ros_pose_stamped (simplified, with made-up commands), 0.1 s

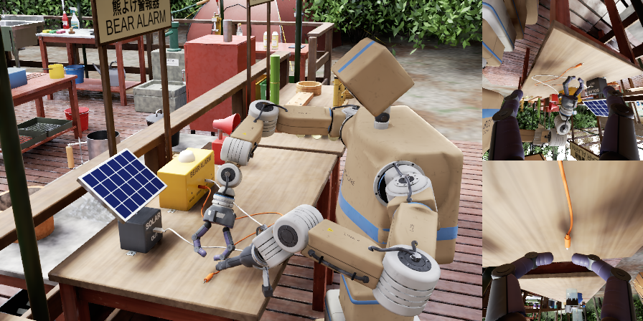R 487 54 50, 25 42 -87, -85 53 1, 26, tips 0 -21 130, 0 21 131. L 377 253 161, 16 -76 -63, 98 21 0, 126, tips 0 75 146, 0 -74 147. Base. Camera 416 1303 811, -1 -93 -35, -100 2 -1
right_pose: {position: {x: 0.4865, y: 0.0537, z: 0.0503}, orientation: {x: -0.467, y: 0.847, z: 0.127, w: 0.220}}
right_gripper: {position: 0.0258}
right_thumb: {thumb_x: 0.0000, thumb_y: -0.0214, thumb_z: 0.1300}
right_index: {index_x: 0.0000, index_y: 0.0209, index_z: 0.1309}
left_pose: {position: {x: 0.3774, y: 0.2526, z: 0.1607}, orientation: {x: 0.567, y: 0.701, z: -0.272, w: 0.335}}
left_gripper: {position: 0.1261}
left_thumb: {thumb_x: 0.0000, thumb_y: 0.0745, thumb_z: 0.1460}
left_index: {index_x: 0.0000, index_y: -0.0740, index_z: 0.1466}
base: {forward: 0.0000, left: 0.0000, turn_left: 0.000}

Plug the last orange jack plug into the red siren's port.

right_pose: {position: {x: 0.4880, y: 0.0850, z: 0.0471}, orientation: {x: -0.500, y: 0.827, z: 0.135, w: 0.220}}
right_thumb: {thumb_x: 0.0000, thumb_y: -0.0216, thumb_z: 0.1300}
right_index: {index_x: 0.0000, index_y: 0.0214, index_z: 0.1308}
left_pose: {position: {x: 0.3775, y: 0.2534, z: 0.1604}, orientation: {x: 0.567, y: 0.701, z: -0.272, w: 0.336}}
base: {forward: 0.0001, left: 0.0000, turn_left: 0.000}
